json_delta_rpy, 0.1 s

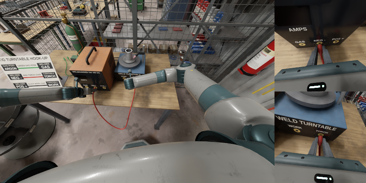R 690 -82 58, 67 -22 -70, -24 -97 8, 20. L 646 289 58, 61 -23 -76, -21 -97 13, 20. Base. Head -9 55. Camera 126 -9 708, 56 -9 -82, -16 -99 0

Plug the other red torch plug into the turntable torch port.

{"right": {"position": {"x": 4.3, "y": -1.2, "z": 0.1}, "grip": 0.00}, "left": {"position": {"x": 4.8, "y": -0.8, "z": 0.1}, "grip": 0.00}}
